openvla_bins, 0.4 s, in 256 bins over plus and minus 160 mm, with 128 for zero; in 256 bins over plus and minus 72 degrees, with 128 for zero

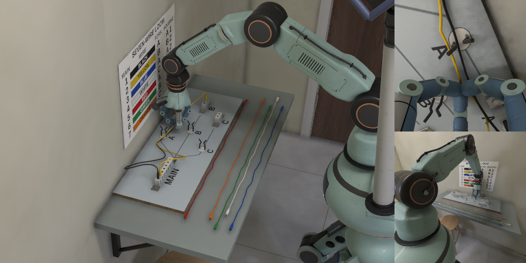R -69 -23 2034, -1 79 61, -18 -60 78, 0, tips 0 -5 134, 8 5 134, -6 4 134. Base. Camera 1254, 2 -79 -61

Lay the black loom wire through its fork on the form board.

134 98 104 127 133 131 0 128 128 128 128 128 128 128 128 128 128 128 128
